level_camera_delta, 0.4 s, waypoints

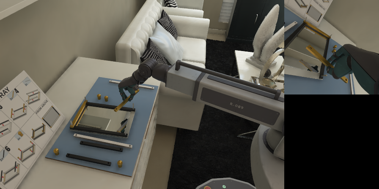R -57 730 877, 5 100 2, -88 4 47, 11, tips 15 35 122, 24 61 123, 6 60 123, -8 30 69, -17 31 61. Base. Camera 839, 1 63 78, 100 -2 0

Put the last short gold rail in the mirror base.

R514512425499456500489t501506499i500498500m500496498r500500498l501500501 B500500500
